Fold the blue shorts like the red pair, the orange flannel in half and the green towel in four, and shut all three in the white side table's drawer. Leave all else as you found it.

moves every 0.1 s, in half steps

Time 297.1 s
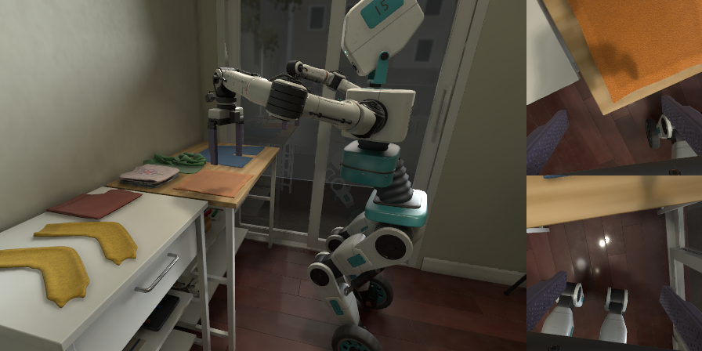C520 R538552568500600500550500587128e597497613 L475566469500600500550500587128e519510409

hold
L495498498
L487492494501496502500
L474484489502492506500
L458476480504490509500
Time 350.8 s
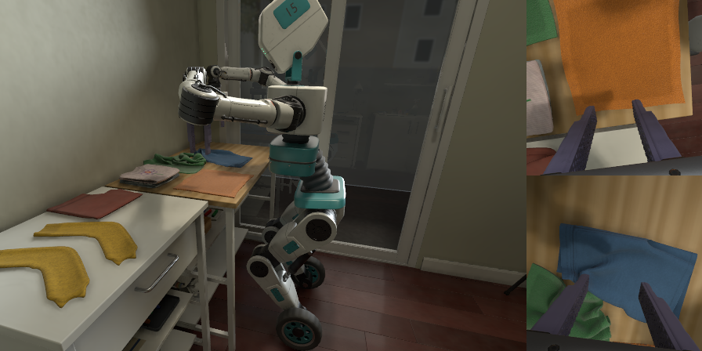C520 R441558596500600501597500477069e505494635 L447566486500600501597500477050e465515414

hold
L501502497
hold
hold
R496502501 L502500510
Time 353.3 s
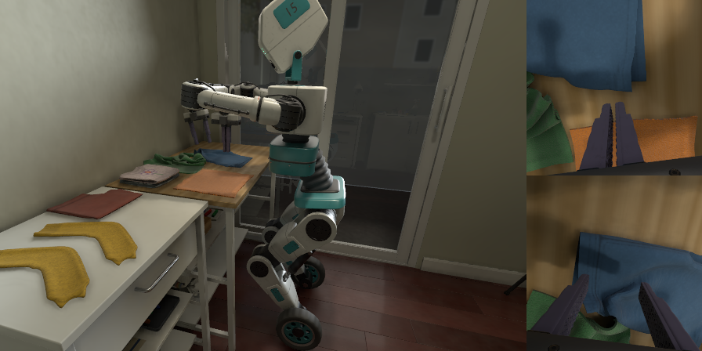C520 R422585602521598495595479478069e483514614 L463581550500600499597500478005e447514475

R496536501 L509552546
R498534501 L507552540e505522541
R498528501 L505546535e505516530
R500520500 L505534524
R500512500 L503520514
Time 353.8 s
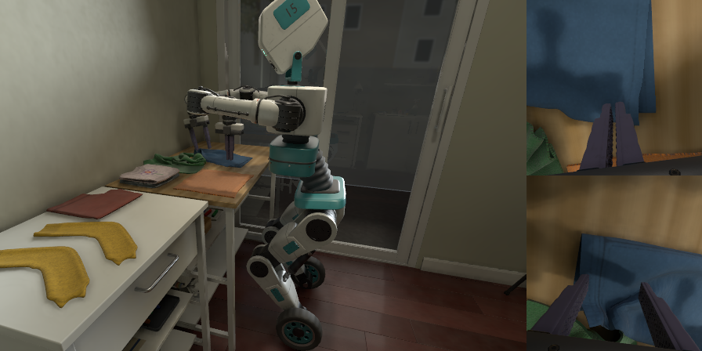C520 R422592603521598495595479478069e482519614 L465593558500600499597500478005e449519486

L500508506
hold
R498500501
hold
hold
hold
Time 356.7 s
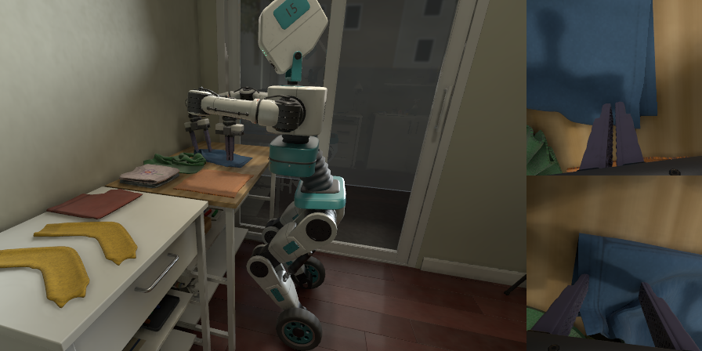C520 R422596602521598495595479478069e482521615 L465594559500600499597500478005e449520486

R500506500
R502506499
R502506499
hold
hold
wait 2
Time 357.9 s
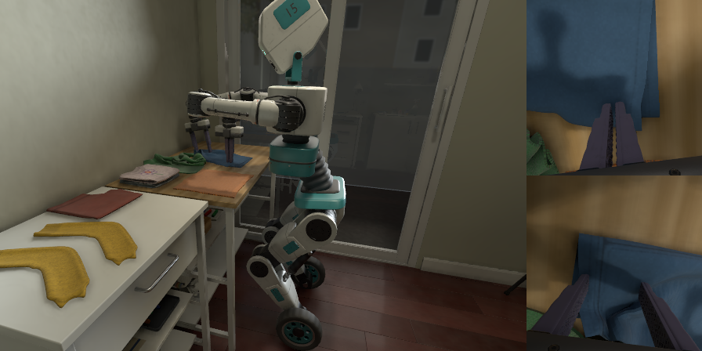C520 R422597602520598495595480478069e483521616 L464596559500600500597500478005e448521486

L498512501
L500508500
hold
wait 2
L498502501
hold
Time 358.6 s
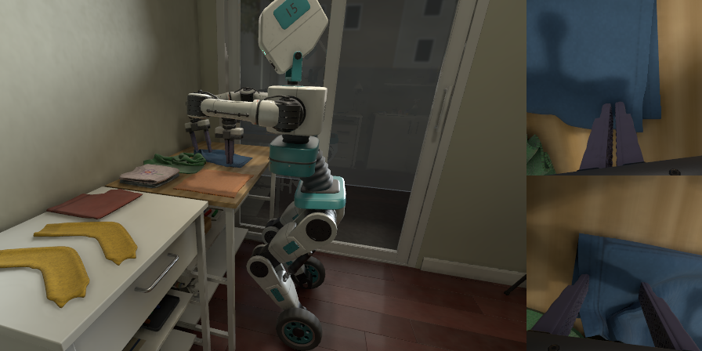C520 R422597602520598495595480478069e483521616 L464598559500600500597500478005e448523485

L500504500
L500504500
L500506500
hold
L500504500
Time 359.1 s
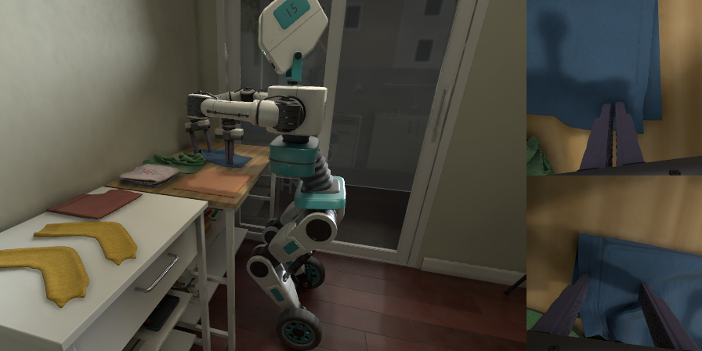C520 R422597602520598495595480478069e483521616 L464599558500600500597500478005e448523485

L500504500
L500506500
hold
L503504501
L507504502
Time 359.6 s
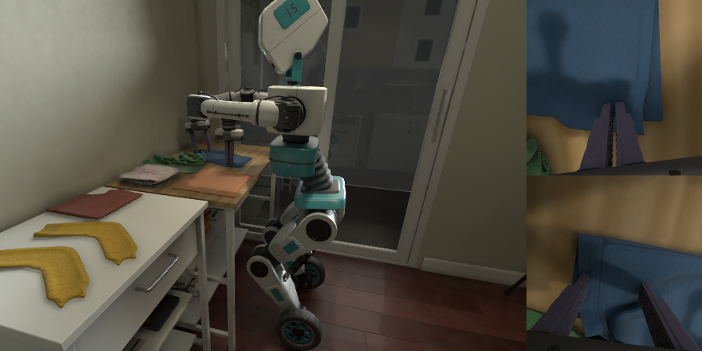C520 R422597602520598495595480478069e483521616 L464600559500600500597500478005e448524485

L511504500
L513504501
L515504500
L517504500
L517504500
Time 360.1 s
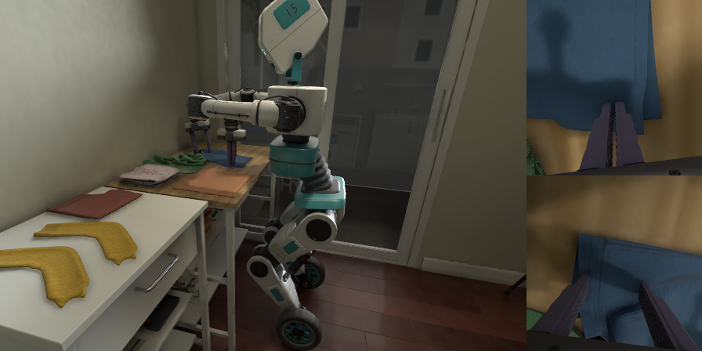C520 R422597602520598495595480478069e483521616 L468600559500600501598501478005e448524486

L518504502
L518504502
L517504500
L517504500
L515504500
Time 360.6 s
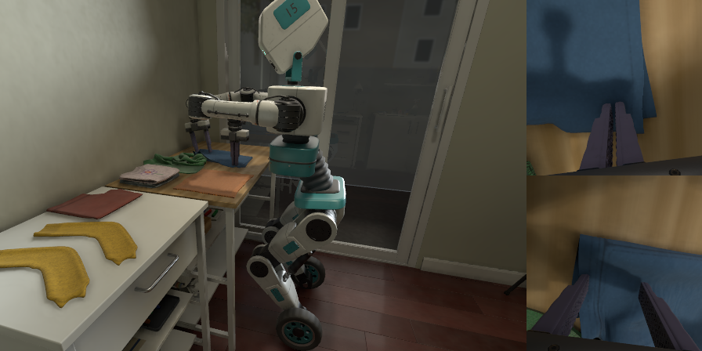C520 R422597602520598495595480478069e483521616 L471600559499600501597501478005e449524487

L511504500
hold
L506504500
hold
hold
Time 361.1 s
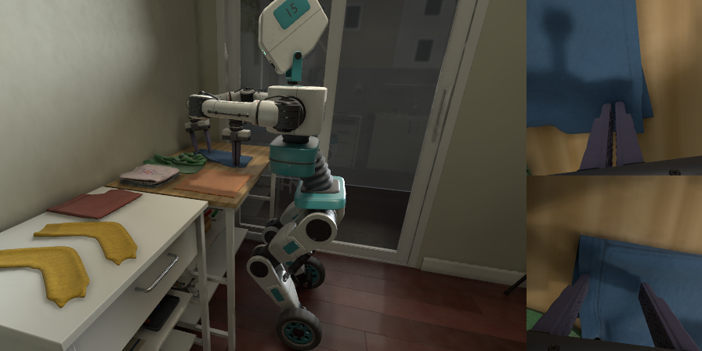C520 R422597602520598495595480478069e483521616 L473600559499600501598501478005e449524488

hold
L504494499
R502506499 L504482499499502498500
L499462498499502498500
L496446495497502499505
L489438489
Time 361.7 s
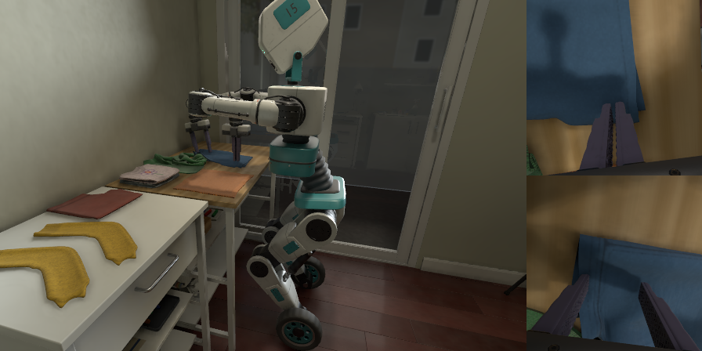C520 R422597602520598496595480478069e483521616 L473592558500600500597500476005e449520487

L481440479499500498510
L468440468
R502506499500502500500 L456444455500500500505e494466446
R503508501501502502500 L448450445
R503508501502500506500 L442458441498500501505
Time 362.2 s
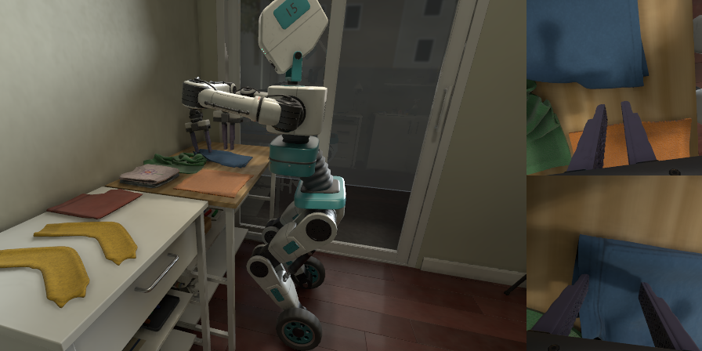C520 R422597602518598496595481477069e483520617 L463576548501600500597499477021e447512475

R503510501504500509500 L440470440
R503510501503500512500 L441480442499500498503
R503510501503500512500 L443490443
R503510501502500510500 L445498447498500501503
R502510499502500510500 L445500448
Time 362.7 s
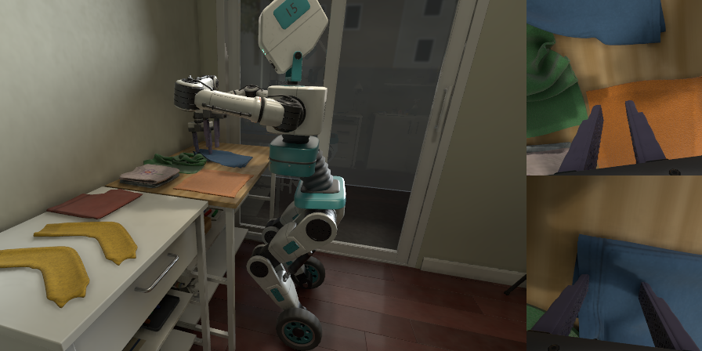C520 R423599602507600499597493477069e488517625 L447571533501600500597499476032e447512458

R502510499501500508500 L443502449498500501503
R503508501501500504500 L443502447e508500454
L441502448500500500503
R502506499500500500500 L441500448
L441502448498500501503
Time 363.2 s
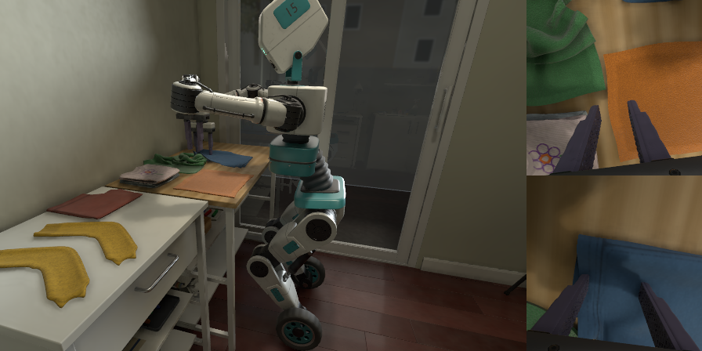C520 R423599602502600500597498477069e490516628 L433571520501600500597499476038e448514447

L439500449
L436500448500500500503
L436500446
L434502447499500503503
L434502447e506494487
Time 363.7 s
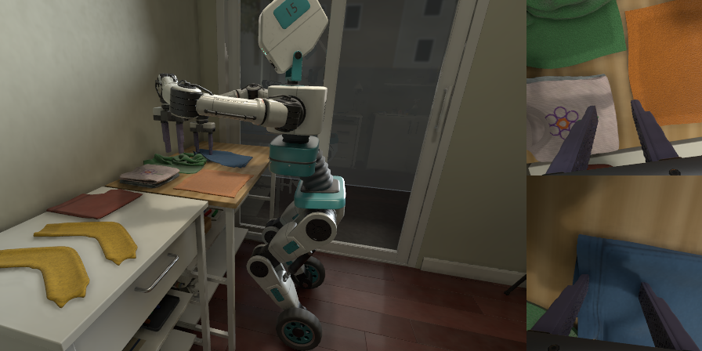C520 R423599602501600500597499477069e490516628 L414571504501600500597499476047e450516440

L434502447500498500503
L438498451
L447500458
L461500472499500503500
L476502484
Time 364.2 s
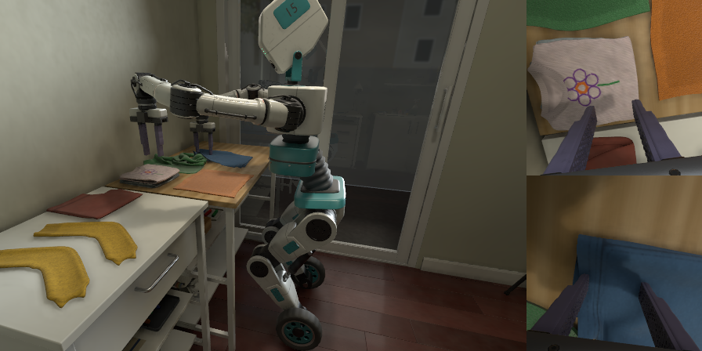C520 R423599602501600500597499477069e490516628 L399571493502600500597498477050e450515440

L488502492
hold
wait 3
R503508501
hold
hold
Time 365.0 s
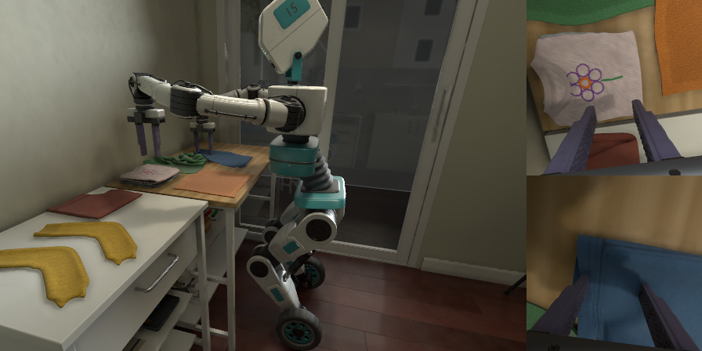C520 R423599602501600500597499477069e491516628 L397572491501600499597499477050e450515440

hold
R502508499
R502508499499500498494
hold
R503508501499500498494
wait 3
R504510500500500496492
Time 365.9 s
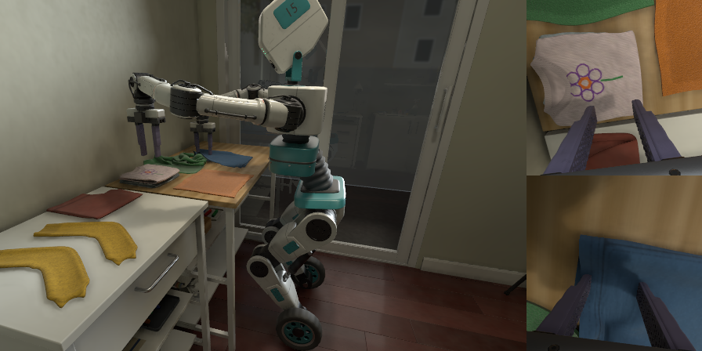C520 R422599602501600500597499477063e491516628 L397572491501600499597499477050e450515440

R506510500
R508508499501500497493
hold
R506508500499500496493
R508508499
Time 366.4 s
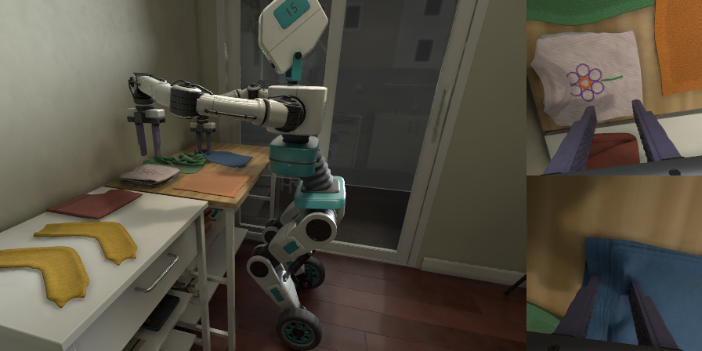C520 R423599602501600500597498477042e491516628 L397572491501600499597499477050e450515440

R508510499499500498492
hold
R506508500501500497493
R508508499
R508510499499500496493
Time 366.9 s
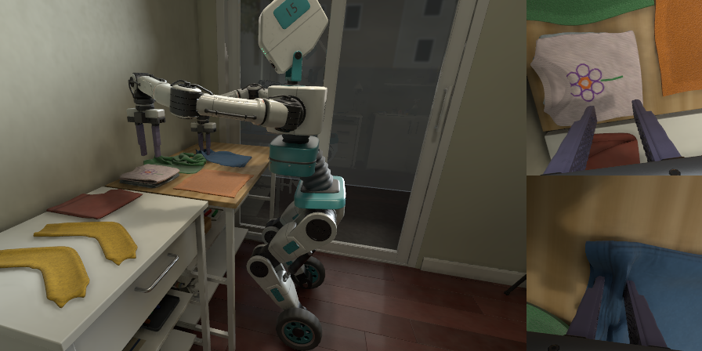C520 R424599602501600500597499477021e491516629 L397572491501600499597499477050e450515440

hold
R506510500499500498492
R508510499
R508510499501500497492
R508508499
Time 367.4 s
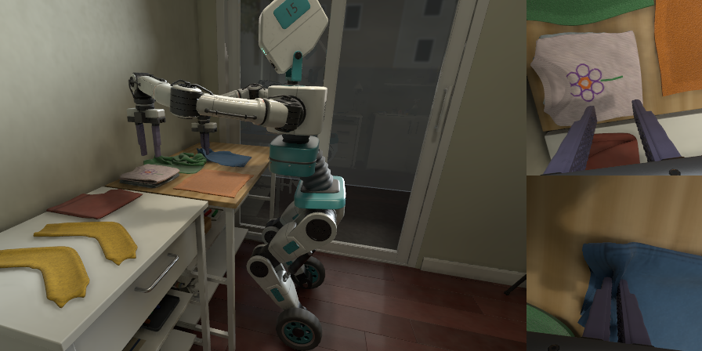C520 R425599602501600500597499477008e492516630 L397572491501600499597499477050e450515440

R506508500
R506510500
R506510500
R508508499
hold
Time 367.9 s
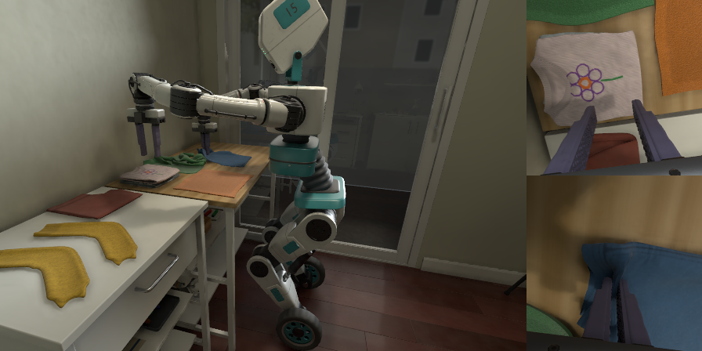C520 R426599601502600500597499477008e492516630 L397572491501600499597499477050e450515440

R506510500
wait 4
R504506500499500496500
R506500500
R506488500498500494500
R506476498498500494500
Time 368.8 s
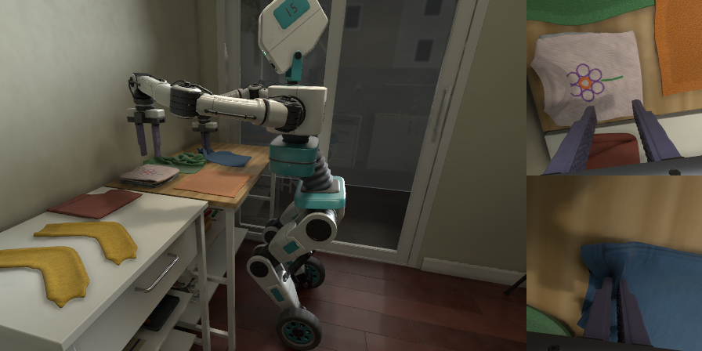C520 R427598602504600499597496477008e492515630 L397572492501600499597499477050e450515440

R507466497498500494500
R509460496498498494500
R511462496
R514464497501500502500
R516466496501500504500
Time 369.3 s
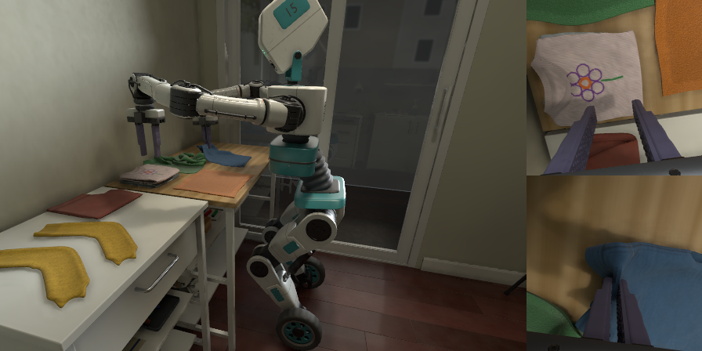C520 R429588601506600498597494478008e494511631 L397572491501600499597499477050e450515440

R519466495501500504500
R521470494501500504500 L500500500
R522476496501500504500
R516484498501500504500
R510492498
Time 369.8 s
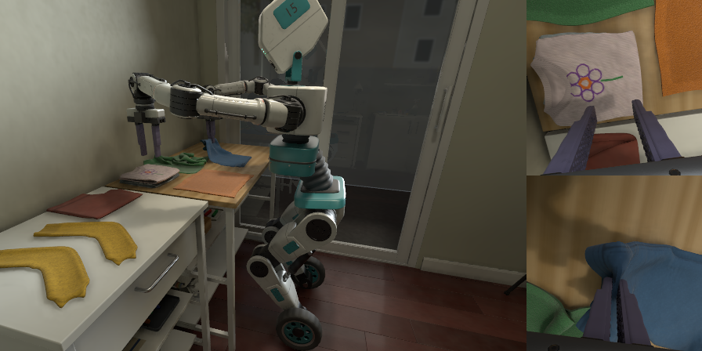C520 R434581599502600500597498478008e499507635 L397572492501600499597499477050e450515440

R504496499
hold
hold
hold
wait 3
R498500501
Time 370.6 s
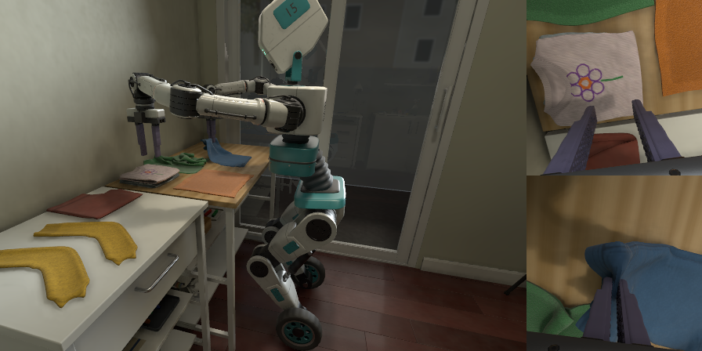C520 R435581599502600500597498478008e499506635 L397572492501600499597499477050e450515440

R496500501 B498500500
R492500501 B496500500
R488498503 B494500500
R484498504 B492500500
R481500505 B490500500
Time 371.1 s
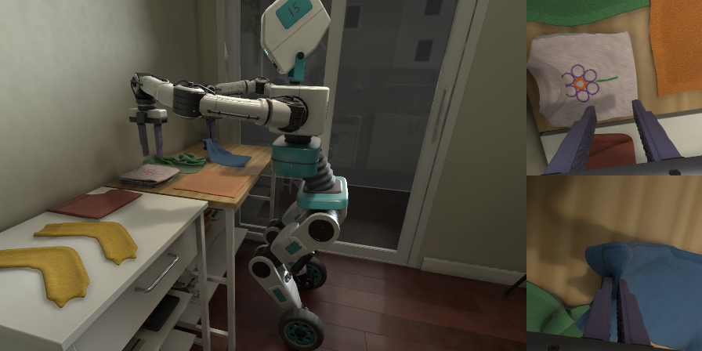C520 R435581599502600500597498478008e500507633 L400572491501600499597499477050e452515440

R478500504499500503500 B488500500
R476500505 B487500500
R474500506 B486500500
R471500507 B485500500
R471500507 B485500500
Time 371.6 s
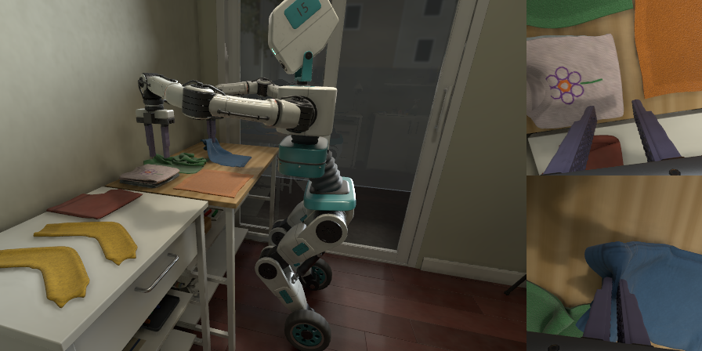C520 R435581599501600499597499477008e504508628 L408572489501600499597499477050e460515438

R470498505 B484500499
R468500506 B484500499
R471500507 B485500500
R472500507 B486500500
R472500507 B486500500
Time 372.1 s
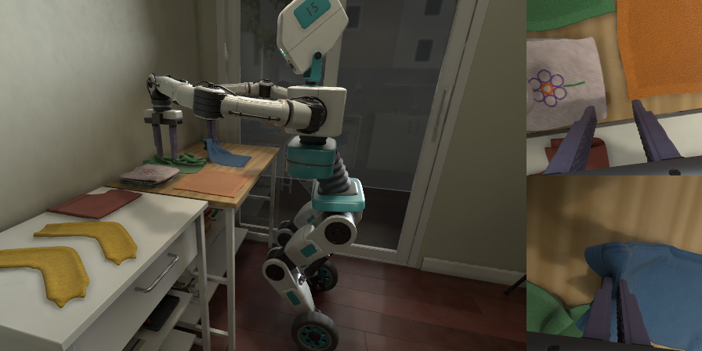C520 R435581599501600499597499477008e507510620 L416572487501600499597499477050e468515436

R474500506 B487500500
R479500506 B488500500
R481500505 B490500500
R484500504 B492500500
R488500503 B494500500
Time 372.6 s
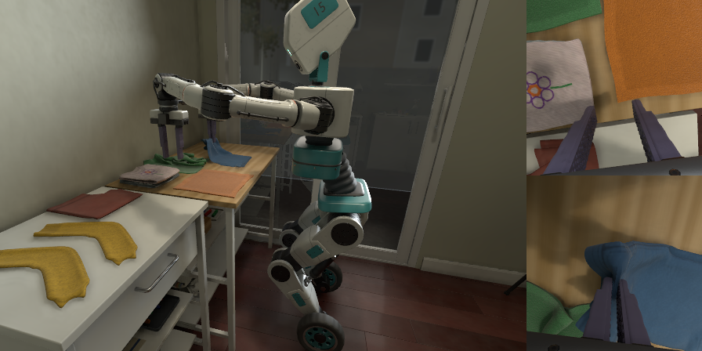C520 R435581599501600499597499477008e509512613 L421572486501600499597499477050e473515434

R490500502 B495500500
hold
hold
hold
hold
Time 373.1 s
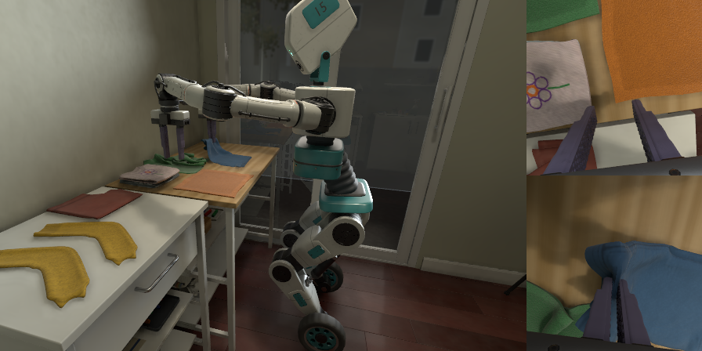C520 R435581599501600499597499477008e509513611 L422572486501600499597499477050e475515434

hold
hold
R504498499
R510494498501500502500
R517488495502500506500
R524482495501500508500
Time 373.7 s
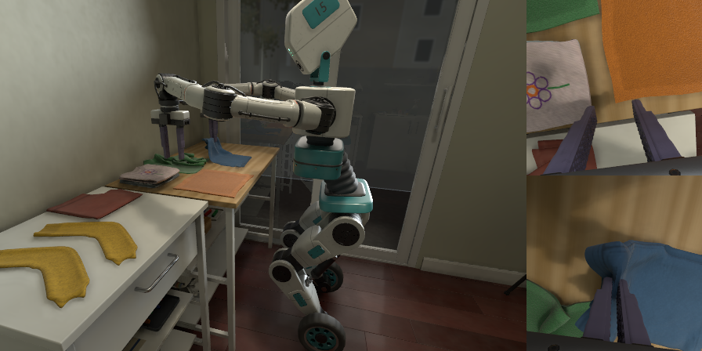C520 R438579598498600500597502478008e512511615 L422572486501600499597499477050e475515434

R531482492501500508500
R535484491502500510500
R537488490502500510500
R538494492502500510500
R539502491504500509500
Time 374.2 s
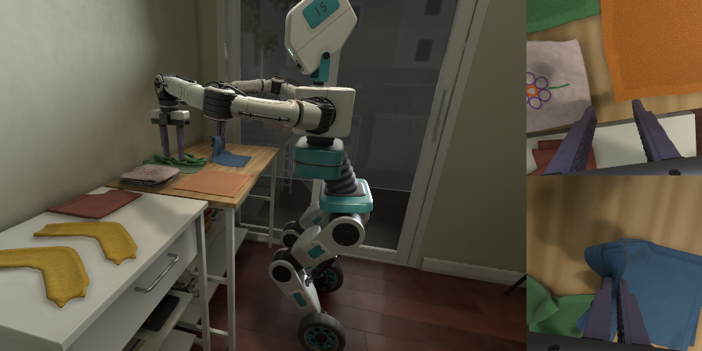C520 R448576596488599503597512478008e522506627 L422572486501600499597499477050e475515434

R539504491503500512500
R539508491503500512500
R539512491503500512500
R537516490503500512500
R535518491501500513500
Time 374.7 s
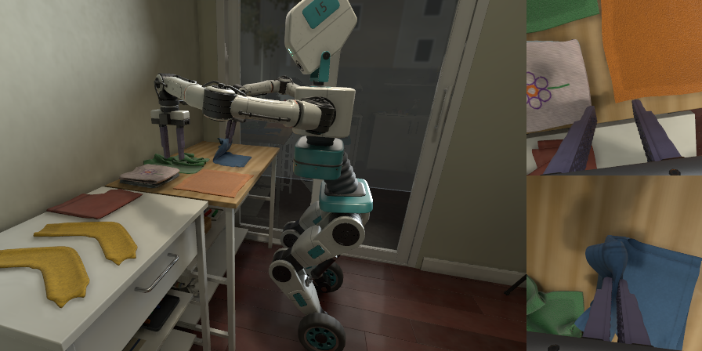C520 R458579593476597506594525478008e532505635 L422572486501600499597499477050e475515434

R531520492501500513500
R529522493502500510500e521500515
R528528493503500507500
R524532495501500508500
R521534494501500508500
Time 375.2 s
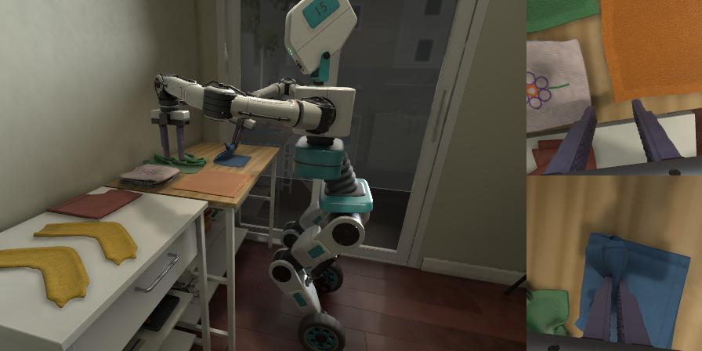C520 R465587591467594508592534479008e537507640 L422572486501600499597499477050e475515434

R517528495500500506500
R512522497501500504500
R506514500501500504500
R502506499
hold
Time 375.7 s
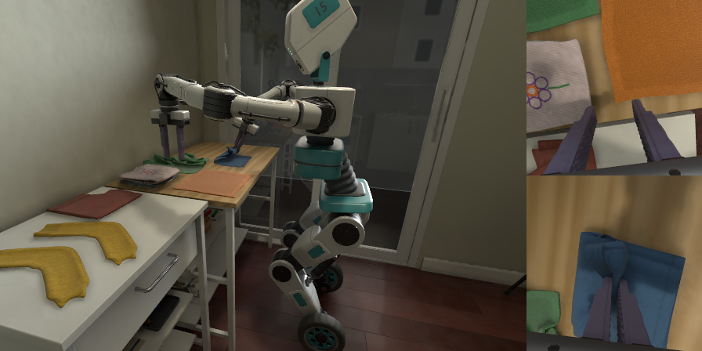C520 R468591591463593509590538479008e538509641 L422572486501600499597499477050e475515434

hold
hold
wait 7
R498500501499500496511
R498500501499500492531
R498500501499500487500
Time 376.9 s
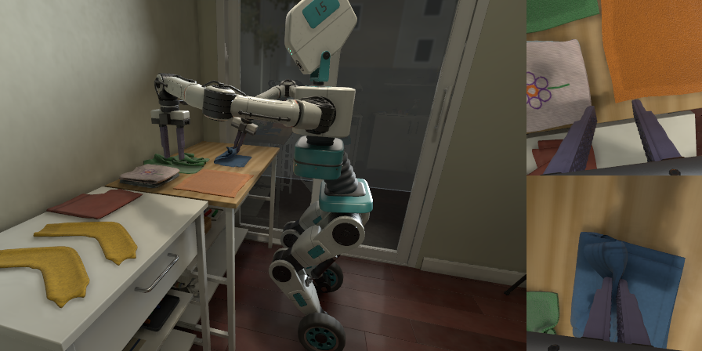C520 R467591591467594508592534478008e538509641 L422572486501600499597499477050e475515434

R497498499498500484540
R496498500495500481540
R496500501494500479540
R496500501495500476540
R498500501496500478537
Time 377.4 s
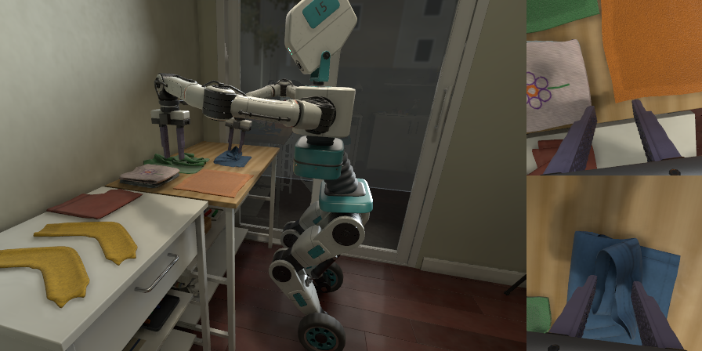C520 R466591591485599504596516477048e532509637 L422572486501600499597499477050e475515434

R500500500497500482500
R502500499497500486500
R508502499
R516502498499500498500
R533502498499500498500e514492509
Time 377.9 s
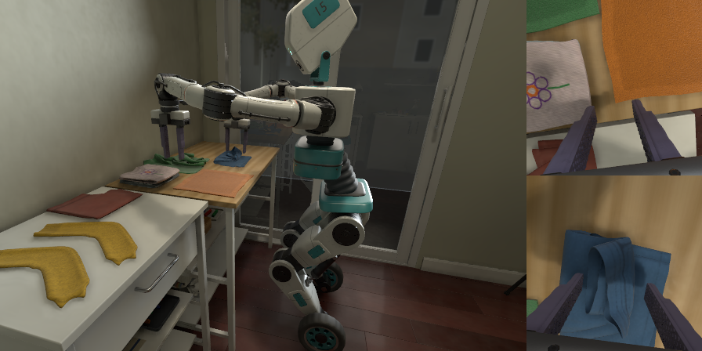C520 R469591591495600501597505477085e530509635 L422572486501600499597499477050e475515434

R547502494
R557502491499500498500
R560502489500500496500
R556502489500500496500
R549500489499500496500
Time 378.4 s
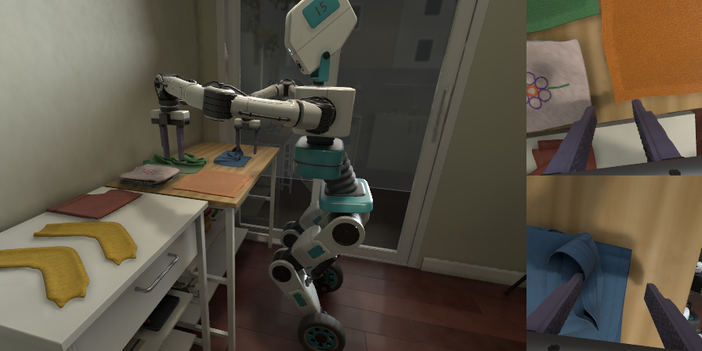C520 R484591588498600501597503477085e536508640 L422572486501600499597499477050e475515434

R544500487499500496500
R537498485499500496500
R530488484500500496500
R524472484
R518454480e504472494
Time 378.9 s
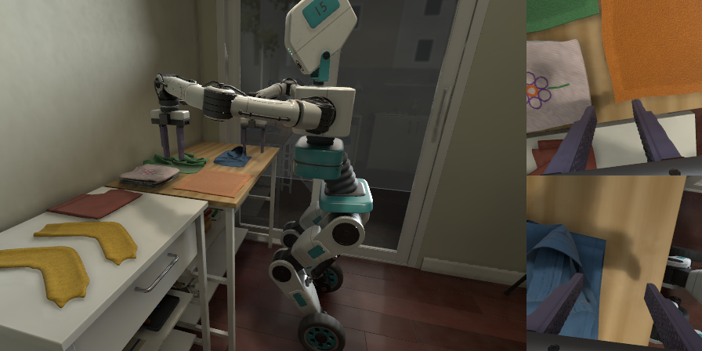C520 R493587583500600500597500477085e539507641 L422572486501600499597499477050e475515434

R515442477e506466493
R508444477e497472488
R501454480499500498497e496478491
R492470480
R485484478500500500500
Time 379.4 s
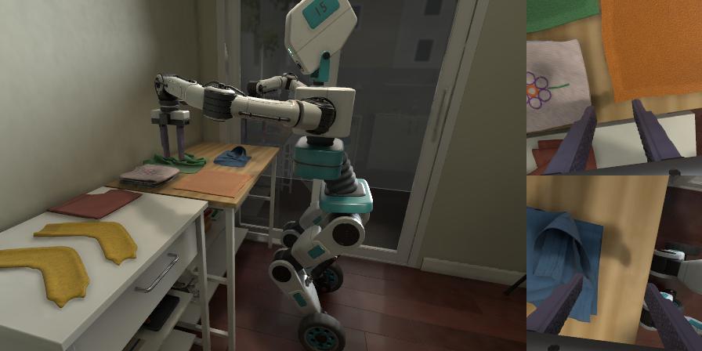C520 R493575577501600500597499477085e538500638 L422572486501600499597499477050e475515434

R478490472
R472490468500500500490
R467492466
R464494463498500501497
R460494458 L502502499
